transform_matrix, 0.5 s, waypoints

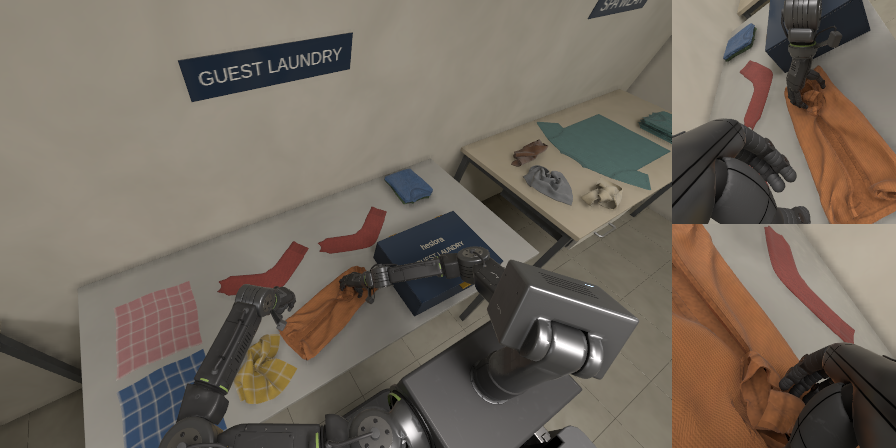R 517 -54 31, -1 0 -100, 83 55 0, 58, tips 12 4 104, 18 75 105, 4 75 105, -11 76 102, -23 76 91. L 465 228 253, -6 12 -99, -46 88 14, 22, tips 13 -22 104, 18 -56 105, 3 -56 105, -11 -57 102, -23 -59 92. Base. Camera 86 314 1116, 54 -34 -77, -49 -87 5
right matrix: -0.554 0.833 -0.006 0.517 0.833 0.554 0.001 -0.054 0.004 -0.005 -1.000 0.031; gripper: 0.058; thumb: 0.012 0.004 0.104; index: 0.018 0.075 0.105; middle: 0.004 0.075 0.105; ring: -0.011 0.076 0.102; little: -0.023 0.076 0.091
left matrix: -0.885 -0.461 -0.061 0.465 -0.465 0.877 0.123 0.228 -0.003 0.138 -0.990 0.253; gripper: 0.022; thumb: 0.013 -0.022 0.104; index: 0.018 -0.056 0.105; middle: 0.003 -0.056 0.105; ring: -0.011 -0.057 0.102; little: -0.023 -0.059 0.092
base: 0.000 0.000 0.000

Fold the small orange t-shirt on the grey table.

right matrix: -0.553 0.833 -0.007 0.515 0.833 0.553 0.001 -0.049 0.004 -0.005 -1.000 0.033; gripper: 0.040; thumb: 0.012 0.014 0.104; index: 0.017 0.064 0.105; middle: 0.004 0.065 0.105; ring: -0.011 0.066 0.102; little: -0.023 0.065 0.091
left index: 0.018 -0.057 0.105; middle: 0.003 -0.057 0.105; little: -0.023 -0.058 0.092
